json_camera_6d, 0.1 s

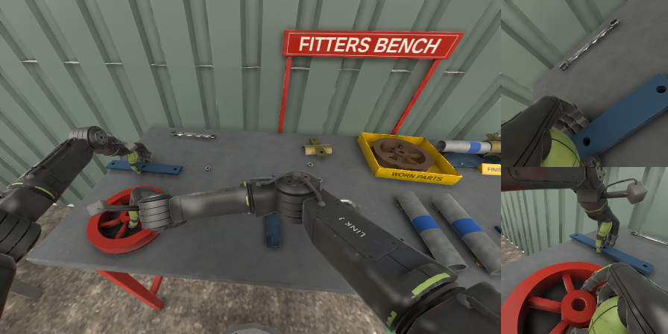R -348 140 546, -55 65 52, -31 -74 60, 30, tips 16 15 124, 20 76 126, 6 45 63, -10 42 57, -21 41 52. L -418 -3 719, 0 74 67, -15 67 -73, 38, tips 15 -21 124, 21 -74 125, 4 -74 126, -13 -74 122, -28 -71 109. Base. Head -7 42. Camera 495, 0 -74 -67
{"right": {"position": [-0.348, 0.140, 0.546], "rotation": [-0.774, -0.171, -0.610, -0.305, -0.742, 0.596], "gripper": 0.030, "thumb": [0.016, 0.015, 0.124], "index": [0.020, 0.076, 0.126], "middle": [0.006, 0.045, 0.063], "ring": [-0.010, 0.042, 0.057], "little": [-0.021, 0.041, 0.052]}, "left": {"position": [-0.418, -0.003, 0.719], "rotation": [0.989, 0.096, -0.109, -0.145, 0.667, -0.731], "gripper": 0.038, "thumb": [0.015, -0.021, 0.124], "index": [0.021, -0.074, 0.125], "middle": [0.004, -0.074, 0.126], "ring": [-0.013, -0.074, 0.122], "little": [-0.028, -0.071, 0.109]}, "base": [0.000, 0.000, 0.000], "head": [-0.123, 0.730]}

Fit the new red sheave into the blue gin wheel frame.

{"right": {"position": [-0.348, 0.120, 0.529], "rotation": [-0.770, -0.169, -0.615, -0.305, -0.749, 0.588], "gripper": 0.015, "thumb": [0.019, 0.049, 0.115], "index": [0.020, 0.041, 0.114], "middle": [0.006, 0.045, 0.062], "ring": [-0.010, 0.042, 0.057], "little": [-0.021, 0.042, 0.051]}, "left": {"position": [-0.418, -0.003, 0.718], "rotation": [0.990, 0.095, -0.108, -0.144, 0.670, -0.728], "gripper": 0.023, "thumb": [0.017, -0.055, 0.113], "index": [0.021, -0.058, 0.122], "middle": [0.004, -0.062, 0.123], "ring": [-0.012, -0.068, 0.120], "little": [-0.028, -0.071, 0.109]}, "base": [0.000, 0.000, 0.000], "head": [-0.122, 0.731]}
